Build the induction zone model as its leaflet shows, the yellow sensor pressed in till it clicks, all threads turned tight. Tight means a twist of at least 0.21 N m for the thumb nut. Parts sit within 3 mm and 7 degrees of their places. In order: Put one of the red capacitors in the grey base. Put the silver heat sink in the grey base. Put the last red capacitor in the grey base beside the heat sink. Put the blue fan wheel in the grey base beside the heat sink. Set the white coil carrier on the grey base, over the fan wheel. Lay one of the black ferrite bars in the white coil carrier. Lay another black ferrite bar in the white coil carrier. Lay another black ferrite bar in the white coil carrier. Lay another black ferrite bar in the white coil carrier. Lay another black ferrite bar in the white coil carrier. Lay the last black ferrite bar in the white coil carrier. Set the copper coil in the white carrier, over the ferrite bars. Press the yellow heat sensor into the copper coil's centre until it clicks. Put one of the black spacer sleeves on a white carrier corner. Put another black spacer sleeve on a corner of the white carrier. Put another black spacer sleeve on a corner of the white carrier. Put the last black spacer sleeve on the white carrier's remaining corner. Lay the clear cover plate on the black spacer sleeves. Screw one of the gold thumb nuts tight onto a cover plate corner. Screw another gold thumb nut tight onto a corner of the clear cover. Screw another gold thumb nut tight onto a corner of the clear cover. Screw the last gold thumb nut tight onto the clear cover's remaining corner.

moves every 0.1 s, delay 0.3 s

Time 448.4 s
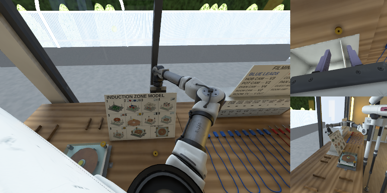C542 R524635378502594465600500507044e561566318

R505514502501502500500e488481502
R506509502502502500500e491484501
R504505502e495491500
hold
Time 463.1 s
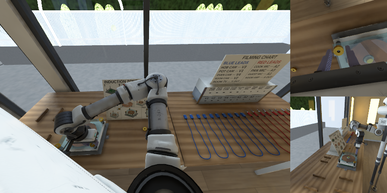C542 R431635302500600503400500495037e513565334

hold
hold
R500501500500481499500
R500501500500461500500
R500501500500453500500
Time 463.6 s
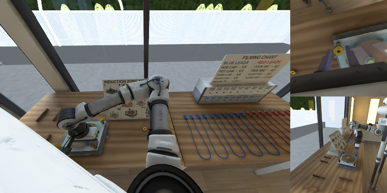C542 R431635302500600500400500495037e514566335

R500500500499453500500
R499500500499453500500
R500500500500457500485
R500500500500473500500
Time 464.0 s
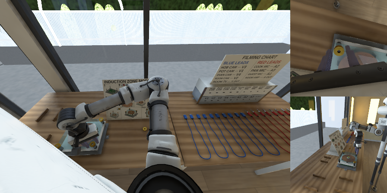C542 R431635302500600500422500437037e514568335

R500500500500490500500
R500500500500498500500
hold
hold
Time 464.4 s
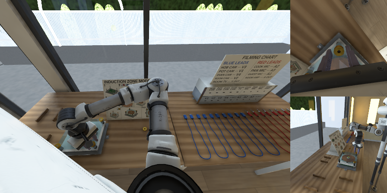C542 R431635302500600500454500411037e514569335

R501500501500504500500
R501500501500523500493
R501500501501544500504
R501500501501554499500
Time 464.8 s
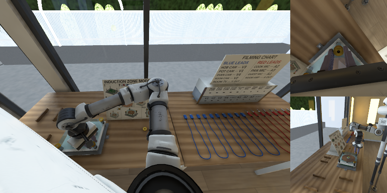C542 R431635302500600500453500412027e514569335

R500500501501556499500
R500500501501556499500
R500500501501555499500
R500500500501555500500e499496499
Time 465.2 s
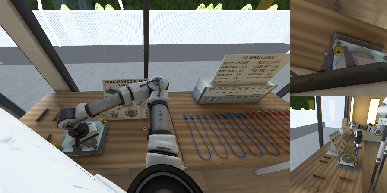C542 R431635302500600500407500464027e514567335

R500500500501555500500
R500500500501555500500
R500500501500555500500
R500500501500555499500
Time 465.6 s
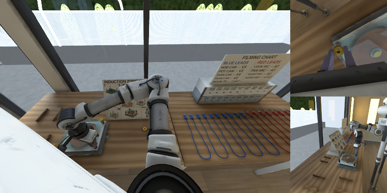C542 R431635302500600500410500543027e514564334

R499500501501556499500
R499500501501556499500
R499500501501555500500
R499500501501555500500
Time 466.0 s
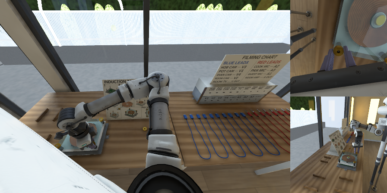C542 R431636302501600500470501595027e513560334

R499500502501555500500
R499500502502555500500
R499500502502555500500e499492498
R500500502501555499500
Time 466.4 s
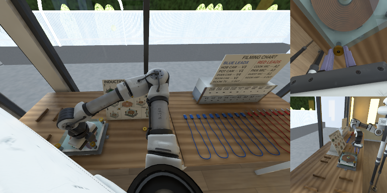C542 R431636302500600499549501587027e513556333

R500500502501556499500e498493498
R500500502502556499500e500503501
R500500502502555499500
R500500502501555500500
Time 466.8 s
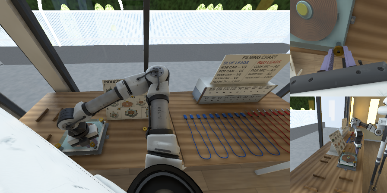C542 R431636302500600499597500524027e512553332

R500500501501551500500e499492498
R500500500501532500500
R499500500500512500500
hold
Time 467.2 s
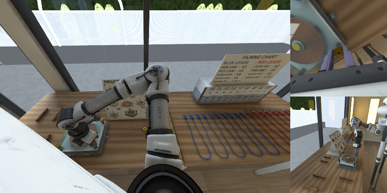C542 R431636302500600500585500448026e512552332

hold
R500500500
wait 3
R500500500500500500512
hold
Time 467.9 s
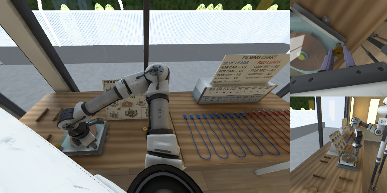C542 R431636302500600500579500439025e512552331

hold
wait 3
R500500500500491500500
R499500500500469500500
R499499500500450500500
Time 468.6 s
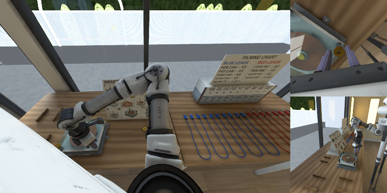C542 R431636302500600500579500439037e512552331

R499500500499442500500
R500500500499441500500
R500500500500441500500
R500500500500441501500
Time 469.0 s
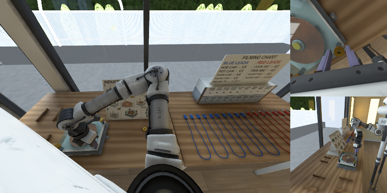C542 R431636302500600500599500486037e513555332

R500500500499441500500
R500500500499441500500
R500500500499441500500
R500500500500441501500
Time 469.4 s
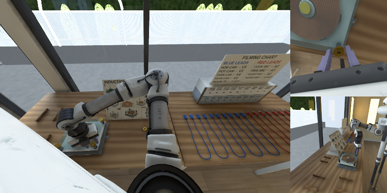C542 R431636302500600500567500575037e513560334

R500500500499441501500
R500500500499441500500
R500500500500441500500
R500500499500441500500
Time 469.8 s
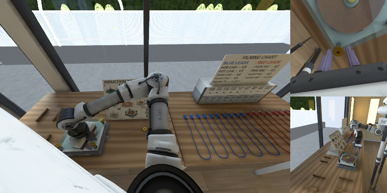C542 R431636302500600500485500599037e514563334

R500500500499441500500
R500500500499441500500
R500500500499441501500
R500500500499441501500
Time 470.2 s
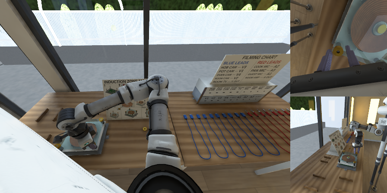C542 R431636302500600500421500561037e514566335

R500500500500442500500
R500500500500442500500
R500500500499441500500
R500500500499441500500
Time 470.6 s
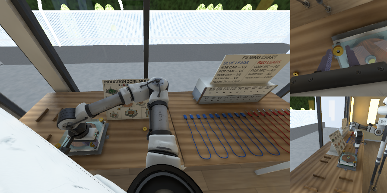C542 R431636302500600500402500479037e514569335

R500500500500441500500
R500500500500450500485
R500500500500472500500
hold
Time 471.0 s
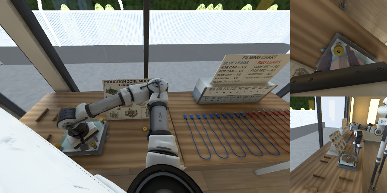C542 R431636302500600500453500412037e514571335

hold
hold
hold
R500501501500509500500
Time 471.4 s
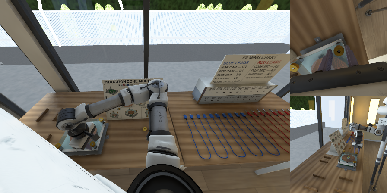C542 R431636302500600500487500401027e514572336

R500501501500531500493
R500501501501551500504e501499500
R500501501501559500500
R500501501501559500500
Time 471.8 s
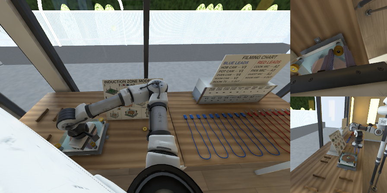C542 R431636302500600500476500403027e514571336

R500501501501559499500
R500501501501559499500
R500501501501559500500
R500500501501560500500
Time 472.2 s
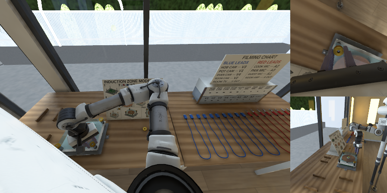C542 R431635302500600500412500453027e514570335

R500500501501560499500e499496500
R499500501501559499500
R499500501501559500500
R499500501501560500500
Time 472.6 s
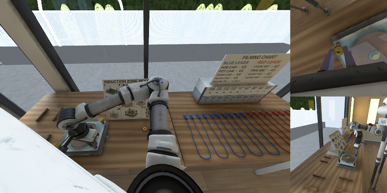C542 R431636302500600500407500538027e514567335

R499501501501560500500
R499501501501559500500
R499501501501559500500
R499501501501559500500
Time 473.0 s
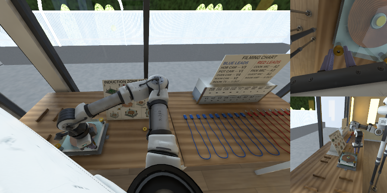C542 R431636302501600500470501595027e514564335

R499501501502560500500
R499501502502560499500
R499501502501559499500e498492498
R499500502501559499500
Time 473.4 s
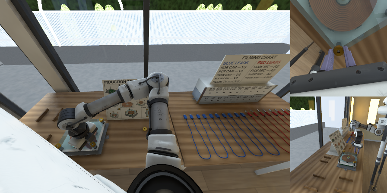C542 R431636302500600499553501585027e514561334

R500500502501560499500
R500500502502560499500
R500500502502559499500e497489497
R500500502501550500500
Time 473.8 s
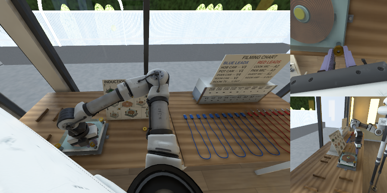C542 R431636302500600499599500514027e513556333

R500500502500528500500
hold
R500500502501502500500
hold
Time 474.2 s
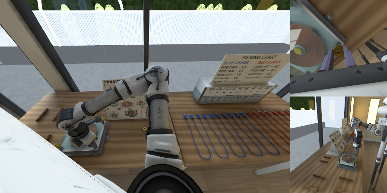C542 R431636302500600499581500441027e512553332

hold
R500500500500500500500
hold
hold
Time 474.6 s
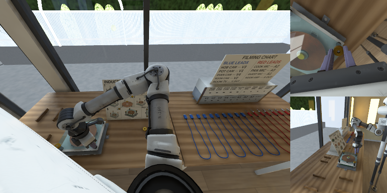C542 R431636302500600499579500438027e512553332

hold
R500500500500500500510
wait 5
R500500501500494500500
R500500501501473500500
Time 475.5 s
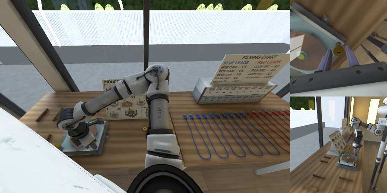C542 R431636302500600499579500438037e512553332

R500501501500452500500
R500501501500443500500
R500500501500441500500
R500499500500441500500
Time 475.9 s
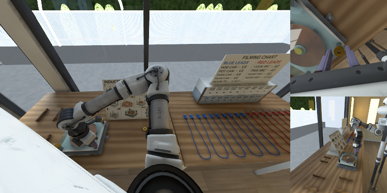C542 R431636302500600500596500472037e512555332

R500500499499441500500
R500500500499441500500
R500500500499441500500
R500500500499441500500
